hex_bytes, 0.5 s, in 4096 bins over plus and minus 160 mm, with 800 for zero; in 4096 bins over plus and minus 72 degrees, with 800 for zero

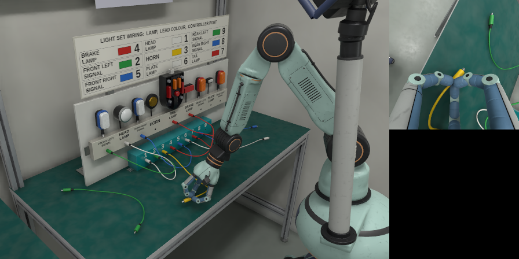R 3 735 933, -48 86 -18, -71 -26 65, 3, tips 0 -10 132, 6 4 128, -9 6 132. Base. Camera 774, 1 44 90, 100 -2 0

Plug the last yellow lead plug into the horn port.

779B9555F7367B5916FFF800800800800800800800800800800800800
